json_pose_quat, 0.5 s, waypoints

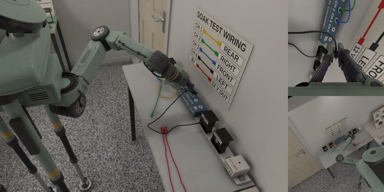R 761 -35 168, 68 1 -73, 68 35 64, 10. Base. Camera 374 -657 756, 19 73 -66, 97 -26 -1
{"arm": {"position": [0.761, -0.035, 0.168], "rotation": [0.298, 0.529, 0.766, 0.212], "gripper": 0.010}, "base": [0.000, 0.000, 0.000]}

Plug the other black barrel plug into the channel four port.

{"arm": {"position": [0.777, -0.017, 0.164], "rotation": [0.280, 0.714, 0.478, 0.428], "gripper": 0.000}}
